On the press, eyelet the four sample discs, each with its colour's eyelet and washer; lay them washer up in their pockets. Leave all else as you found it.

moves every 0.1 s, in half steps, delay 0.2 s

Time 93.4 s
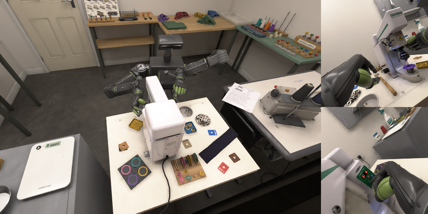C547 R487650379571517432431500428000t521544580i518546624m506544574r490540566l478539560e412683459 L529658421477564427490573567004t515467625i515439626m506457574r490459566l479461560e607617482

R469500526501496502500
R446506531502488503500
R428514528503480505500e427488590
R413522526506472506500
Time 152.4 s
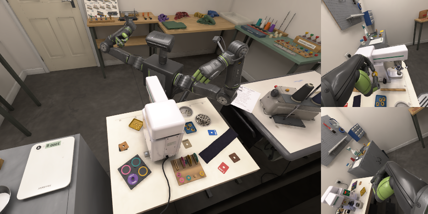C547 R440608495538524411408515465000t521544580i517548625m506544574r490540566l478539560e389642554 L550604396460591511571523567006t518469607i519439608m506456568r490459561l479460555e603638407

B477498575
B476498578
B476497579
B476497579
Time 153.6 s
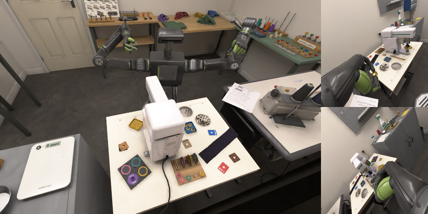C547 R465608482583524450446515417000t521544580i517548625m506544574r490540566l478539560e389642498 L612604466461591486518523596006t518469607i519439608m506456568r490459561l479460555e649638507

B497500510
hold
hold
hold
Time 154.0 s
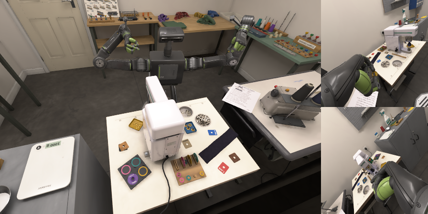C547 R468608481586524454450515415000t521544580i517548625m506544574r490540566l478539560e391642493 L615604474462591483513523596006t518469607i519439608m506456568r490459561l479460555e650638519

hold
hold
hold
hold
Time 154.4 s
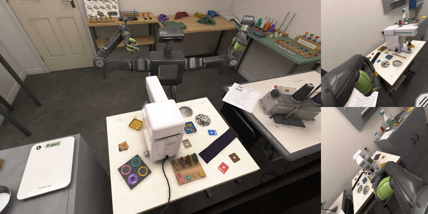C547 R467608481585524454450515415000t521544580i517548625m506544574r490540566l478539560e391642493 L615604473462591484513523596006t518469607i519439608m506456568r490459561l479460555e650638519

R499502498 L499502498
R499512498e500514500 L499512498e500514500
R499530498e502530499 L501528497e500530500
R501542497e500542500 L501542497e500542500
R501546497e499546503 L499546498e501546502
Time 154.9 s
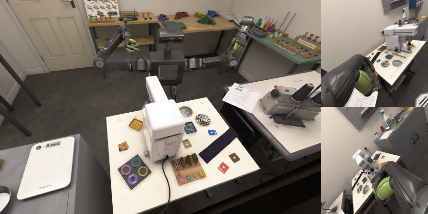C547 R467611481586524454450515415000t521544580i517548625m506544574r490540566l478539560e391643493 L615606473462591484513523596006t518469607i519439608m506456568r490459561l479460555e650639519

R499542498e500544500 L499542498e500544500
R498530497e502532496 L499530498e498532497
R498514497e502514496
L500502496
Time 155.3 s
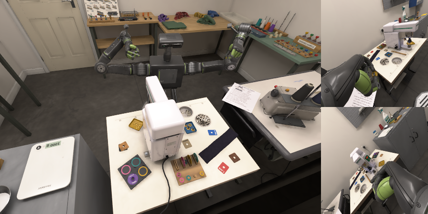C547 R467620481586524454450515415000t521544580i517548625m506544574r490540566l478539560e391653493 L615616473462591484513523596006t518469607i519439608m506456568r490459561l479460555e650649519

hold
hold
hold
R499506479e487524517 L484508489501498502500
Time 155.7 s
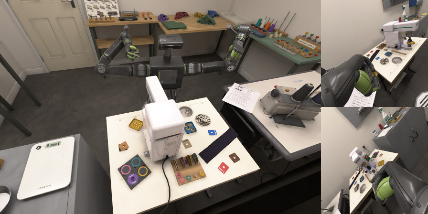C547 R467621481586524454450515415000t521544580i517548625m506544574r490540566l478539560e391655493 L615617473462591484513523596006t518469607i519439608m506456568r490459561l479460555e650651519

R498514459498498501500 L466516479501496506500
R493524436497496499500 L446526466503496508500
R491532418496494498500 L430534456504494510500
R491538406494492499500e482560619 L421538453505492511500
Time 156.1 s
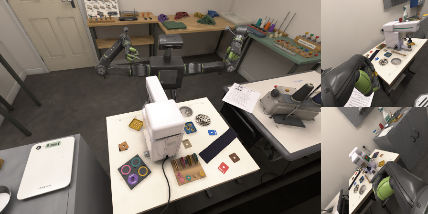C547 R467623476586524455451514414000t521544580i517548625m506544574r490540566l478539560e389659496 L610619470460590483511523597006t518469607i519439608m506456568r490459561l479460555e650652519

R492538404494492501500e495536595 L418540452504492514500
R491538402494494499500e499516559 L419542449504492514500
R490540400494494499500e500504531 L418542448504492514500
R490540400494494499500 L419540449504492514500
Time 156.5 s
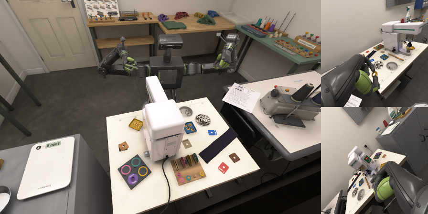C547 R466631456589523460456511411000t521544580i517548625m506544574r490540566l478539560e386672517 L593627460453587484504520598006t518469607i519439608m506456568r490459561l479460555e650654517

R491538402494494499500 L420540451503490512500
R492538401496494500500 L420540451503490512500
R492538401496494500500 L419540449504492514500e485486460
R492540401494494499500 L419540449504492514500e482484457
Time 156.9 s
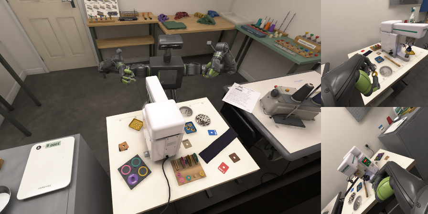C547 R465639435591521464462508408000t521544580i517548625m506544574r490540566l478539560e386672520 L575636449447583483495517598006t518469607i519439608m506456568r490459561l479460555e649653510

R492540401494494499500 L418540452503492512500
R492538401496494500500 L421540453503492512500
R493540398497494499500 L420540451504490514500
R494538400497494499500 L420540451504490514500
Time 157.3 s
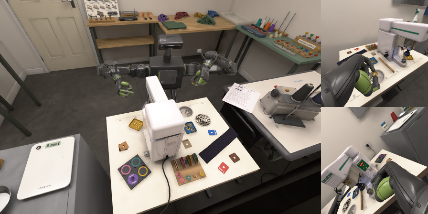C547 R464648414593519468467505406000t521544580i517548625m506544574r490540566l478539560e386671510 L557645438440578482488514598006t518469607i519439608m506456568r490459561l479460555e644650500

R494536403494494499500 L420540451503492512500e455490436
R495536409494496499500 L421538453501492513500e449492437
R494532419496496500500 L421538453501490513500e445496435
R495524439 L421538453503490512500e440502434
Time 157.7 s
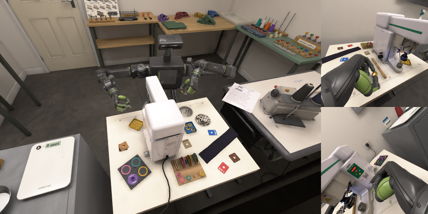C547 R462656393595518473472502404000t521544580i517548625m506544574r490540566l478539560e388673495 L539653426434572480481509598006t518469607i519439608m506456568r490459561l479460555e636648485

R499514461497498499500 L419538454503492512500e436508436
R501504483 L423536456503492512500e432512441
L428530460502492511500e435512449
L433522469501494509500t501499498e438510456
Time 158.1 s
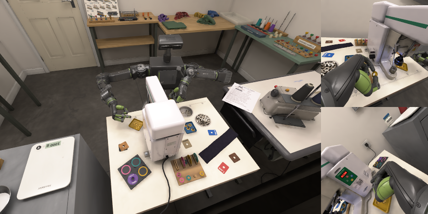C547 R462661381595517475475500403000t521544580i517548625m506544574r490540566l478539560e392676484 L520662415429567477474505596006t518469607i519439608m506456568r490459561l479460555e622648471

R501496502 L441514478e444504467
L453508485
L466504491
L483500496
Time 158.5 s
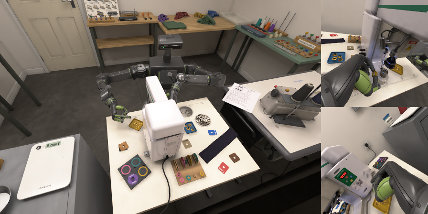C547 R461661381595517475474500403000t521544580i517548625m506544574r490540566l478539560e392676484 L506667408427563476471503596006t519469606i518439608m506456568r490459561l479460555e609650461

hold
hold
hold
hold
L502498503
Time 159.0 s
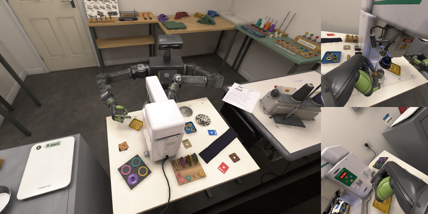C547 R462661381595517475474500403000t521544580i517548625m506544574r490540566l478539560e392676484 L503667407426563475470503596006t519469606i518439608m506456568r490459561l479460555e604650459

R500496504 L503496505
L505496504
hold
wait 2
L486500490t499499500
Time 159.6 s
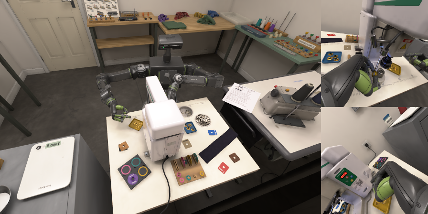C547 R461661381595517475474500403000t521544580i517548625m506544574r490540566l478539560e392676484 L503667408426563475470503596006t519469606i518439608m506456568r490459561l479460555e605650459

L472500477
L467502473
R501498502 L472504477
L482506486
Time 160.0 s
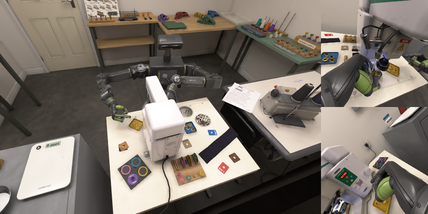C547 R461661381595517475474500403000t521544580i517548625m506544574r490540566l478539560e392676484 L499667404427563476471503596006t518469606i518439608m506456568r490459561l479460555e601650457

L491508494e488502496
L497504499e493494500
Le496494500
hold
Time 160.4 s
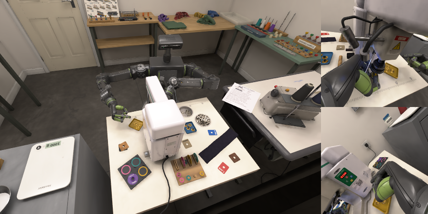C547 R461661381595517475474500403000t521544580i517548625m506544574r490540566l478539560e392676484 L495670401427563476471503596006t518469607i518439608m506456568r490459561l479460555e597651455

hold
Li500502499
Li500501500
Lt500501500i500499500
Lt500504501i500497500
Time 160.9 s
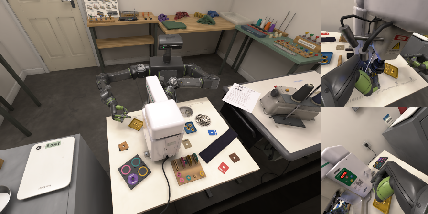C547 R461661381595517475474500403000t521544580i517548625m506544574r490540566l478539560e392676484 L495669401427563475470503596006t518469607i518439608m506456568r490459561l479460555e597651455

Lt500505501i500495500
Lt500503500m500500502r500500502l500500502
L501498502i499498500m500500504
Lm500500505
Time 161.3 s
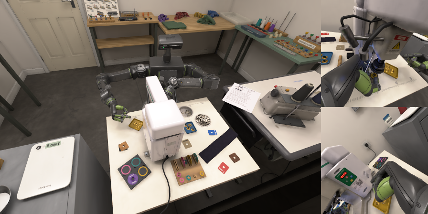C547 R461661381595517475474500403000t521544580i517548625m506544574r490540566l478539560e392676484 L495669401427563475470503596012t518473607i518435608m506456568r490459561l479460555e597651455

Lt499500500r500500502l500500502
L509492504m500500502r500500502
L519486507r500500502
L539486513m500500501r500500502l500501501
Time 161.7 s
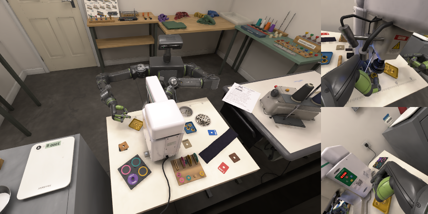C547 R461661381595517475474500403000t521544580i517548625m506544574r490540566l478539560e392676484 L495669401426563476471503596013t518473607i517434608m506457573r490459564l478460558e596651455

L557490519r500501501
L566492523r500501501
L566494523l501500501e560500528
L551494518
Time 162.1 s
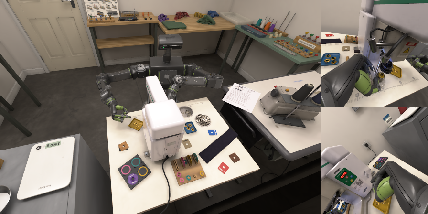C547 R461661381595517475474500403000t521544580i517548625m506544574r490540566l478539560e392676484 L504667404426563475470503595013t517473607i517434608m506457574r490460566l478461559e604651458

L533494512
L518496506
hold
hold
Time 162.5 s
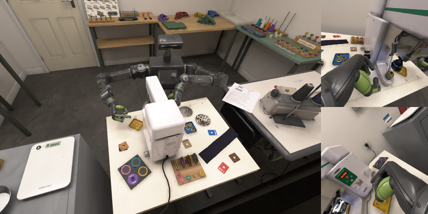C547 R461661381595517475474500403000t521544580i517548625m506544574r490540566l478539560e392676484 L514666407426563475470503595013t517473607i517434608m506457574r490460566l479461560e614651463

hold
Lt500500501i499498502
Lt501506508i498491510
Lt501520516i497477516
Lt501529516i499469513
Lt499529508i500475505
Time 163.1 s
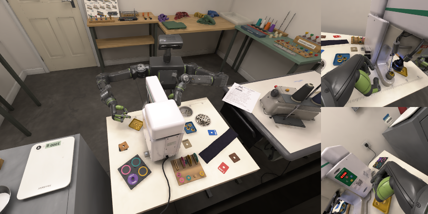C547 R461661381595517475474500403000t521544580i517548625m506544574r490540566l478539560e392676484 L514666407427563475470503596016t517474609i516430612m506457574r490460566l479461560e615651464

Lt498521500i501488500
Lt497511499i500493499
hold
hold
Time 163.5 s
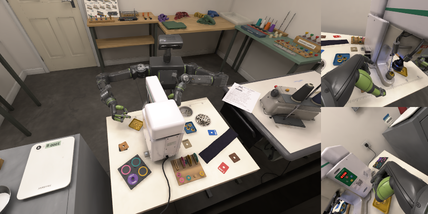C547 R461661381595517475474500403000t521544580i517548625m506544574r490540566l478539560e392676484 L514666407427563475470503596065t517507624i515398625m506457574r490460566l479461560e614651464

hold
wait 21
L519496500501504497500t500492501i500514502
L539494495499508491500t500489501i500518502
L564490489498514485500t500485501i500515501
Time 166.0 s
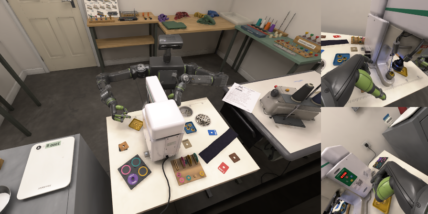C547 R461661381595517475474500403000t521544580i517548625m506544574r490540566l478539560e392676484 L514666407427563475470503596072t515512623i515394624m506457574r490460566l479461560e615651464

L582488484499518479500t500487500i500511500
L593486482500520477500t500487500i500511500
L595486483497520476500t500487500i500511500e544498541
L597486482497520476500t500488500i500512500
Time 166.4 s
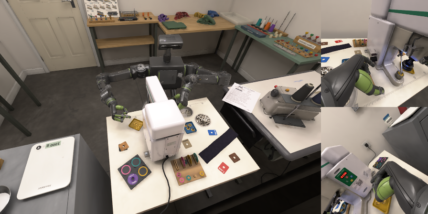C547 R461661381595517475474500403000t521544580i517548625m506544574r490540566l478539560e392676484 L527665405432571482480506598047t515497624i515413625m506457574r490460566l479461560e623652469

L595486483499522475500t500490500i500512500
L597486482499522475500t500491500i500513500
L597488482499522475500t500491500i500506500
L596488485497522473500t500490500i500506500
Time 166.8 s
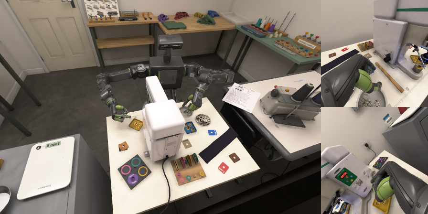C547 R461661381595517475474500403000t521544580i517548625m506544574r490540566l478539560e392676484 L548663402443582491496509600025t515482624i515428626m506457574r490460566l479461560e631652477

L594486484496522474500t500499499i500505499
L595486483497520476500t500498499i501507498m500500498r500499498l500500498e503490508
L595488483499520475500i500502500m499500500r500499500l500501500
L595486483497522473500t500495500i500503500m500500499r500500499l500500499
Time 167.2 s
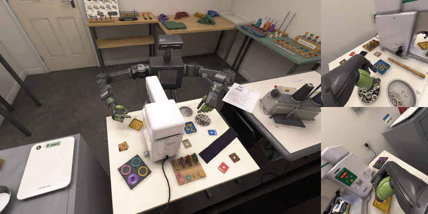C547 R461661381595517475474500403000t521544580i517548625m506544574r490540566l478539560e392676484 L570661399459591498514509599010t515472624i515437626m506457574r490460566l479461560e633653479

L595488483497522473500m500500498r500500498l500500498
L595488483497520476500t500498501i500498500m500500501r500500501l500500501
L592488485497520476500t500499500l500500501
L589488484497520476500
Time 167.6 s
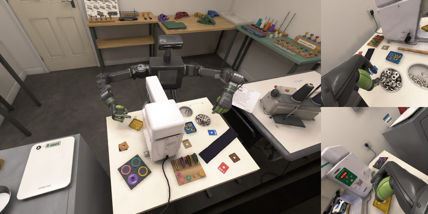C547 R461661381595517475474500403000t521544580i517548625m506544574r490540566l478539560e392676484 L591659395476597502531506595006t515470624i516442625m506457573r490460565l479461558e632651479

L580488485498518478500
L560492491498514482500
L539494495498508489500
L521496499499504494500
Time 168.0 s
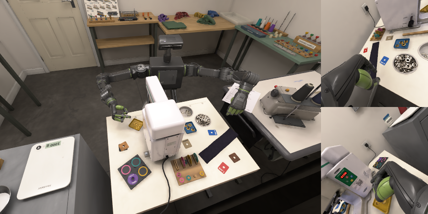C547 R461661381595517475474500403000t521544580i517548625m506544574r490540566l478539560e392676484 L611657392493600503545500589006t515469624i516439625m506457574r490459566l479461559e627647475

hold
hold
hold
R501492502e498488501 L501492502e502488503
